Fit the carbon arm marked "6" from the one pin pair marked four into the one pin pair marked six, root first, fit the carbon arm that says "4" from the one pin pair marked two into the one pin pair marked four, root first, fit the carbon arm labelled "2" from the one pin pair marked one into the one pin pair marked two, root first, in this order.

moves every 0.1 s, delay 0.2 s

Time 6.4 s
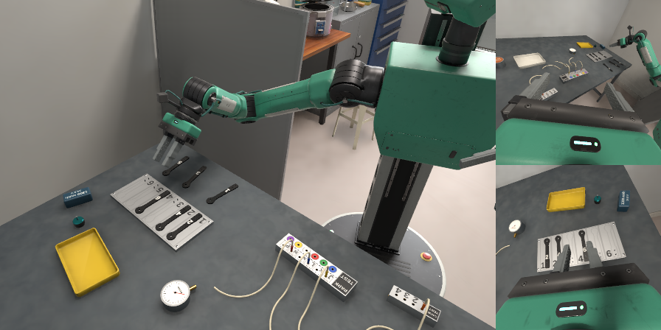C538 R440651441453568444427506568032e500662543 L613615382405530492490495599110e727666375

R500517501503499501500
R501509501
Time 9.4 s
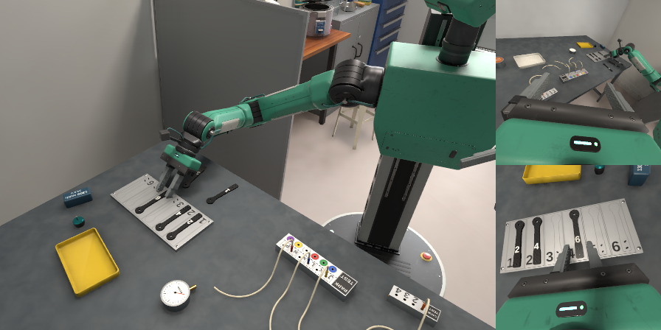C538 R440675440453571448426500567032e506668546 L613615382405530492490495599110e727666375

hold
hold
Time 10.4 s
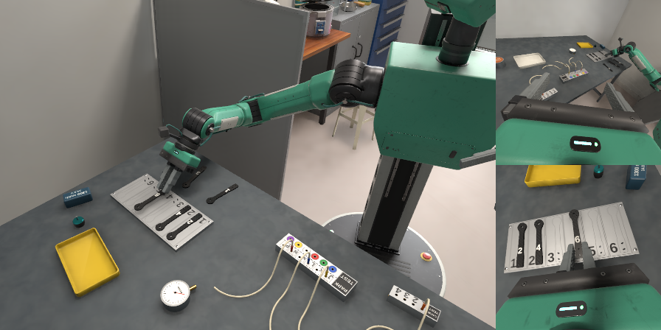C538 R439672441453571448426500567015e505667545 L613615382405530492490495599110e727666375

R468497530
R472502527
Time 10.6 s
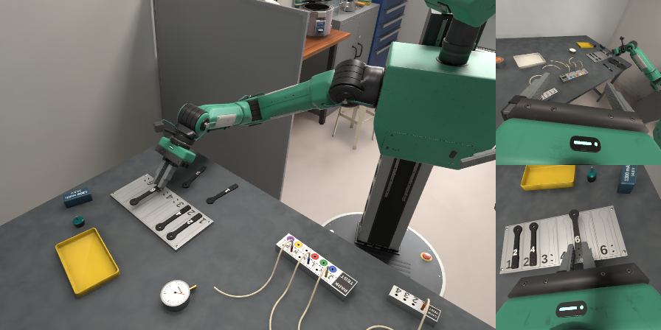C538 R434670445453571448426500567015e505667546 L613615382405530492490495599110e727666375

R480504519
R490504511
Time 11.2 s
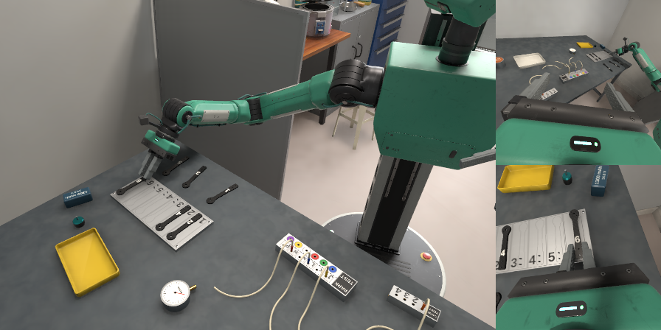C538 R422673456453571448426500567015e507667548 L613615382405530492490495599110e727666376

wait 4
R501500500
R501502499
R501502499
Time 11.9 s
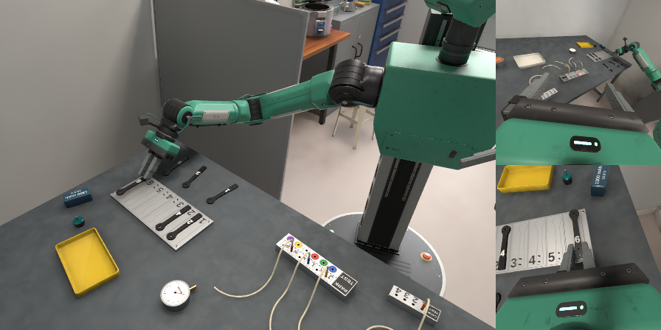C538 R422673456453571448426500567015e506667548 L613615382405530492490495599110e727666375

hold
hold
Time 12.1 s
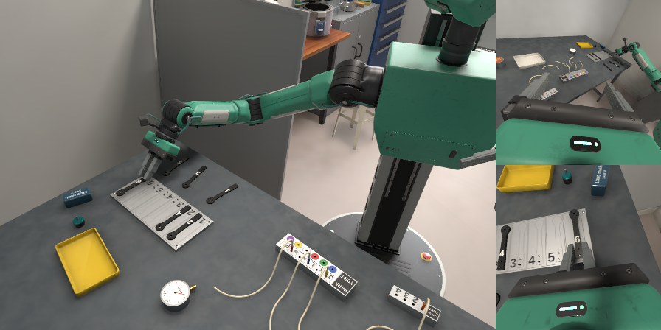C538 R422673455453571448426500567015e507667548 L613615382405530492490495599110e727666375

hold
R500499501
hold
R501500501
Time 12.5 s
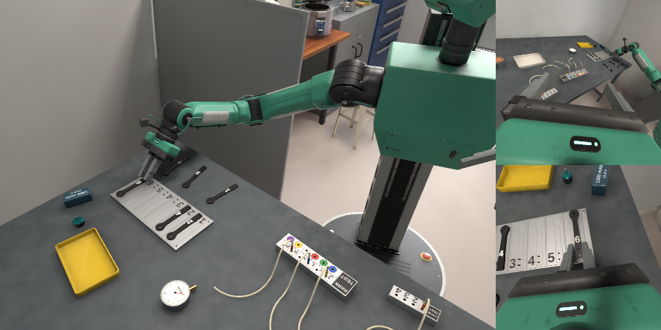C538 R422674455453571448426500567015e507667548 L613615382405530492490495599110e727666375

R502500501
R502501501
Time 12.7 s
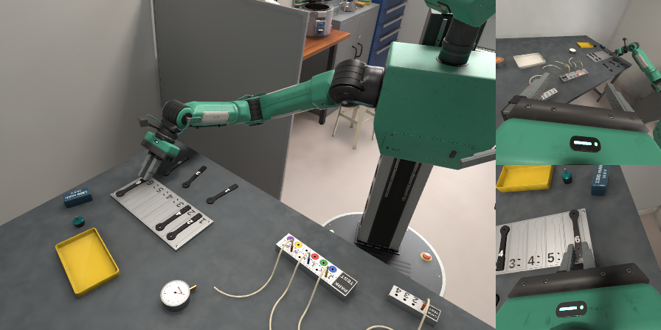C538 R422674455453571448426500567015e506667548 L613615382405530492490495599110e727666375

R501502500
hold
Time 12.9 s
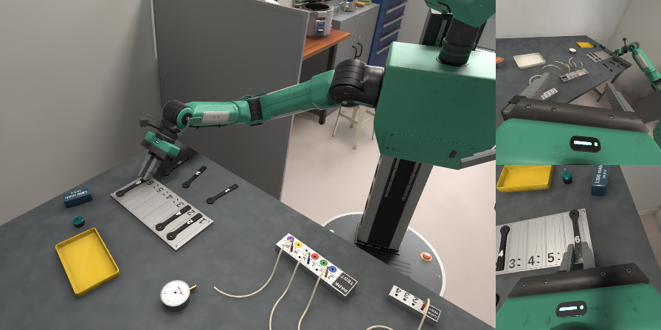C538 R422674455452571448426500567015e507668548 L613615382405530492490495599110e727666375

hold
R501499500
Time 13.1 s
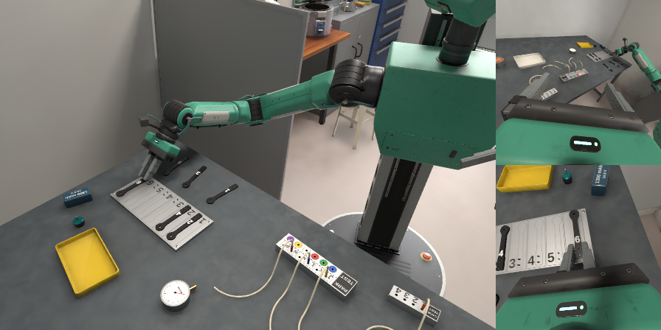C538 R422674455452571448426500567015e507668548 L613615382405530492490495599110e727666375

R501497500
R501496500
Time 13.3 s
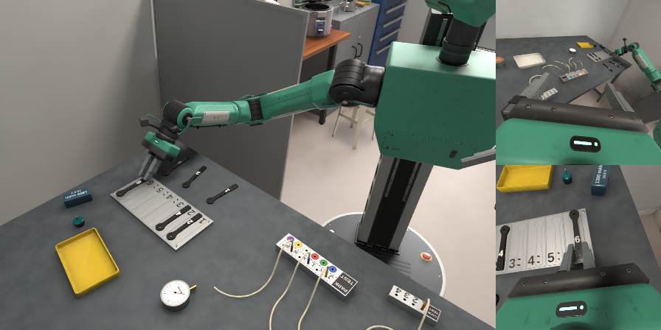C538 R422674455452571448426500567015e507668548 L613615382405530492490495599110e727666375

hold
hold
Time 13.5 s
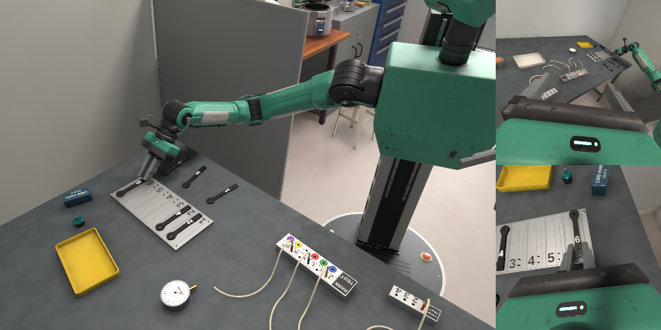C538 R422673455453571448426500567015e506667548 L612615382405530492490495599110e727666375

hold
hold
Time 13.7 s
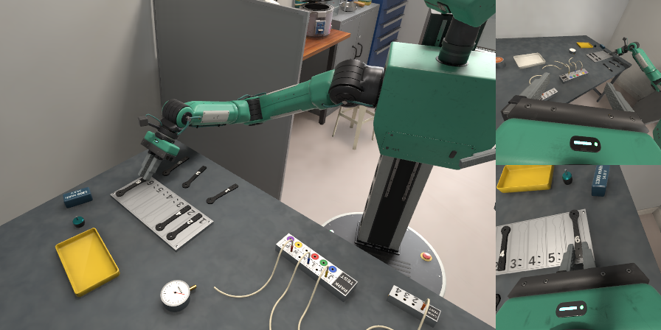C538 R422673455453571448426500567015e506667547 L613615382405530492490495599110e727666375

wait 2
R501500501
R502501502
hold
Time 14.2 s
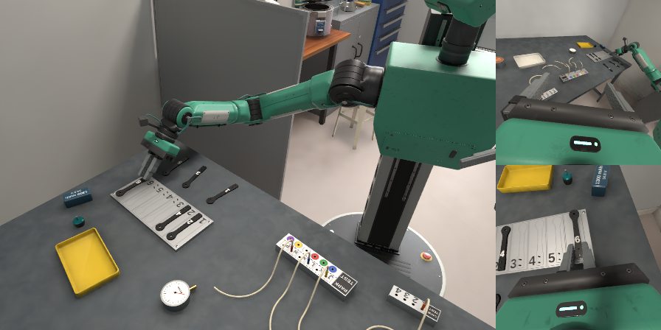C538 R422673455453571448426500567015e506667548 L613615382405530492490495599110e727666375

R501499500
R501499500
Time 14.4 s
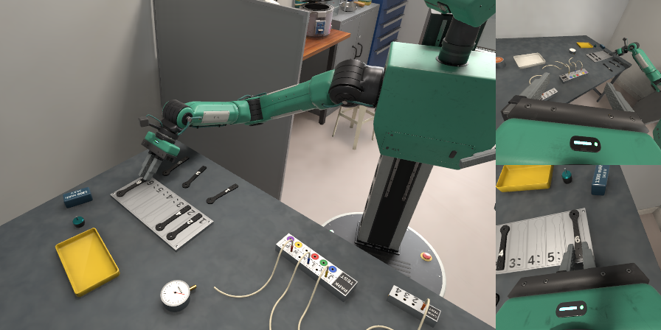C538 R422674455453571448426500567015e507668548 L613615382405530492490495599110e727666375

R502499501
hold
R501499501
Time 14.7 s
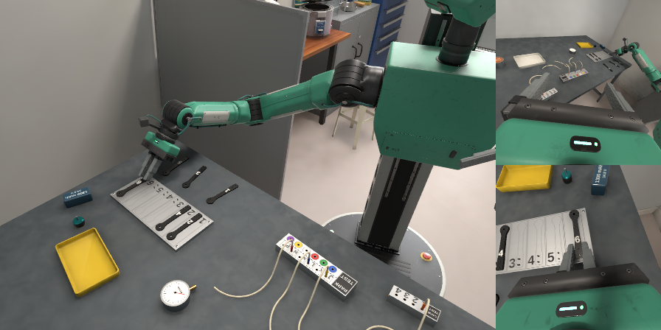C538 R422674455452571448426500567015e507668548 L613615382405530492490495599110e727666375

hold
R500499500
R501500500
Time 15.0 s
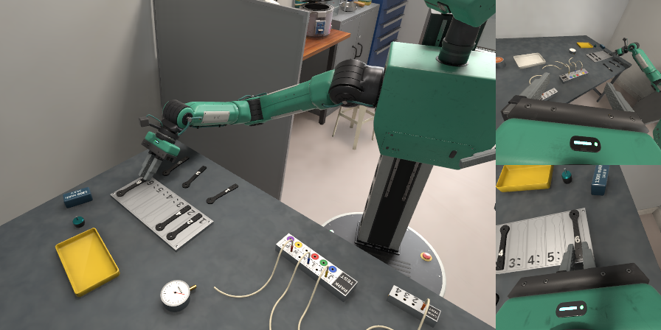C538 R422674456453571448426500567015e507668548 L613615382405530492490495599110e727666375

R501501500
hold
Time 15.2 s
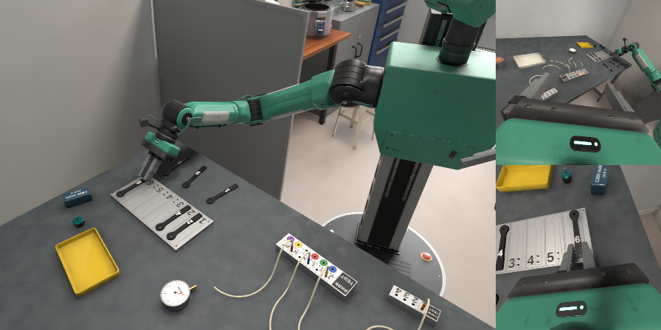C538 R422674455453571448426500567015e507668548 L613615382405530492490495599110e727666375

hold
hold
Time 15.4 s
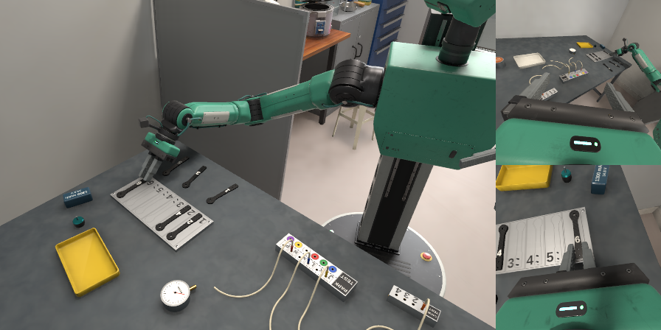C538 R422675455453571448426500567015e507668548 L613615382405530492490495599110e727666375

R501500501
R501502501
R501502500
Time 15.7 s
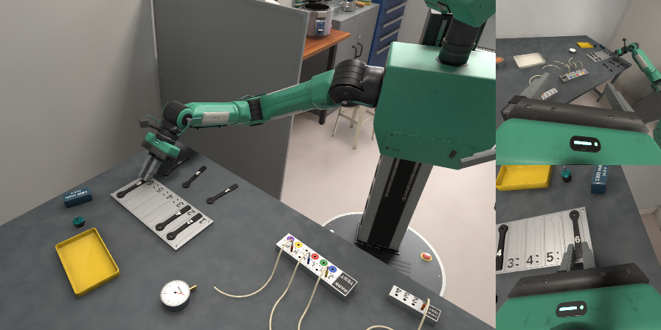C538 R422675455453571448426500567015e507668548 L613615382405530492490495599110e727666375

hold
hold
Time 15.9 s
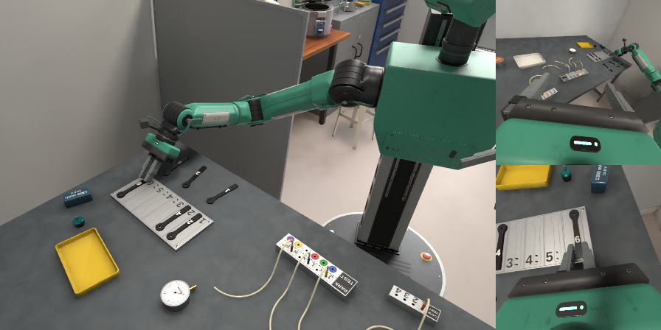C538 R422675455452571448426500567015e507668548 L613615382405530492490495599110e727666375

R501499500
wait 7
R501498500500500500517
hold
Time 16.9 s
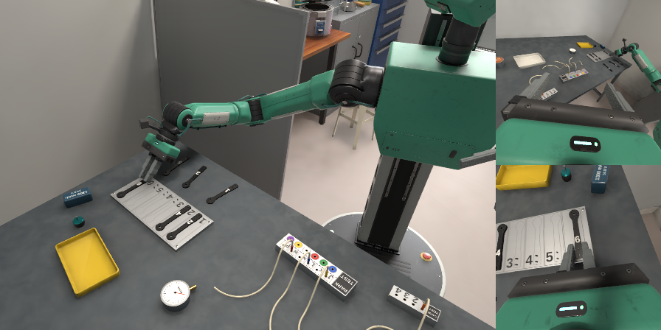C538 R422675455453571448426500567015e507668548 L613615382405530492490495599110e727666375

hold
R501499501
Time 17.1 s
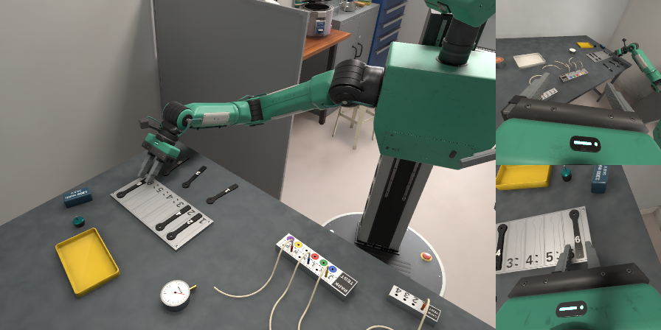C538 R422675455453571448426500567033e507668548 L613615382405530492490495599110e727666375

hold
R501495501
R502489501
R507486497
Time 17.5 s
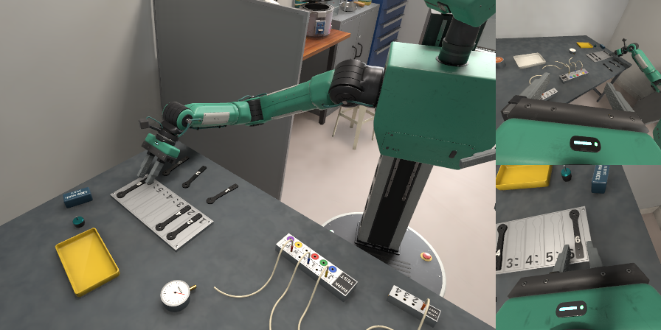C538 R422675455453571448426500567032e507668548 L613615382405530492490495599110e727666375

R513488490
R522489481
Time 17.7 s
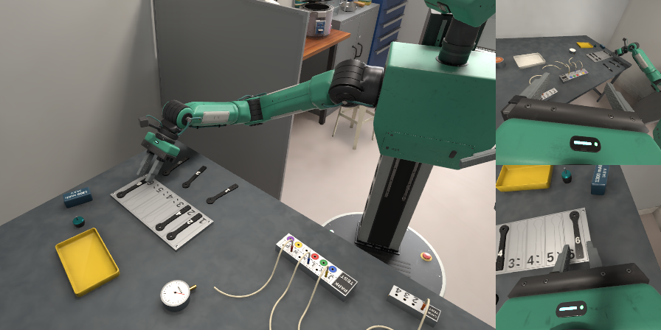C538 R422673455453571448426500567032e507667548 L613615382405530492490495599110e727666375

R532490473
R537492469
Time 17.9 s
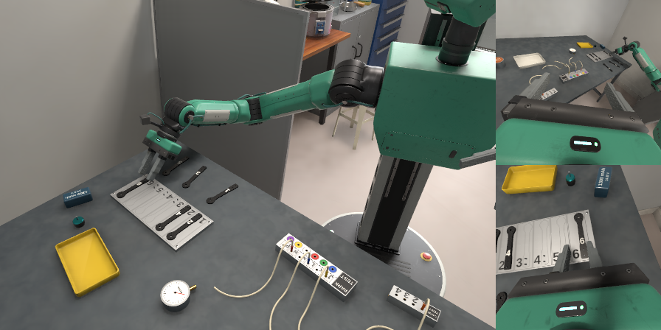C538 R425671453453571448426500567032e506667547 L613615382405530492490495599110e727666375

R538495468501499500500
R538499468
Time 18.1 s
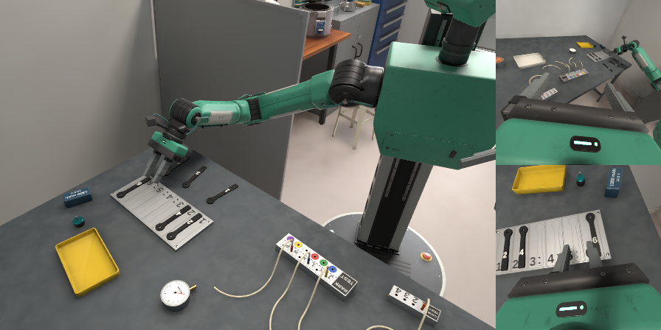C538 R431669447453571448426500567032e505666546 L613615382405530492490495599110e727666376

R538502467500500499500
R533504472
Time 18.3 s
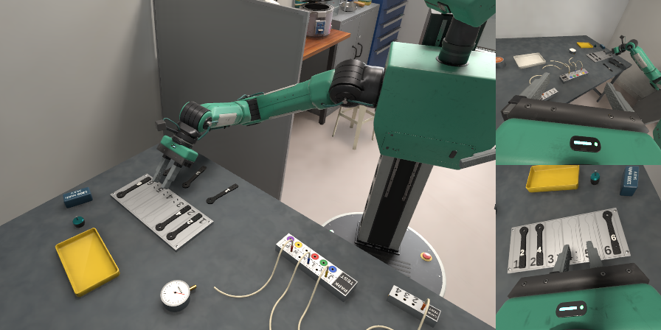C538 R440668440453571448426499567032e503665544 L613615382405530492490495599110e727666375

R527506479
R519506486
